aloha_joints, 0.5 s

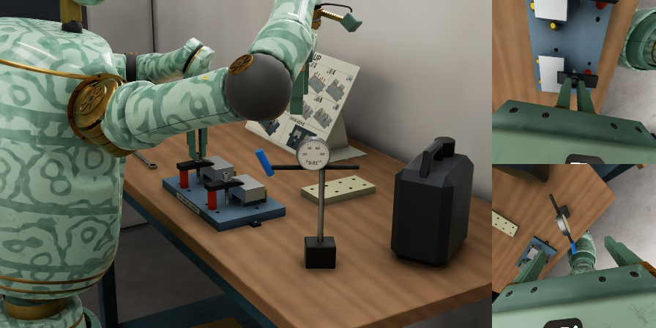R joints 148 67 -99 113 -120 147 -152, 397 -333 333, -1 0 -100, -61 -79 0, 110. L joints 82 30 -69 123 131 -138 -136, 409 97 98, 0 -1 -100, -99 12 0, 13. Torso joints 225. Base. Camera -330 -1454 716, 45 82 -35, 87 -49 -1
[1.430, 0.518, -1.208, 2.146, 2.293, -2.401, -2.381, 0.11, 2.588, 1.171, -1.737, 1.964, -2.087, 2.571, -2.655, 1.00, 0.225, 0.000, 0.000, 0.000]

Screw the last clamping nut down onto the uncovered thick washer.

[1.453, 0.526, -1.234, 2.154, 2.268, -2.354, -2.198, 0.21, 2.592, 1.170, -1.737, 1.962, -2.088, 2.575, -2.658, 1.00, 0.224, 0.000, 0.000, -0.001]
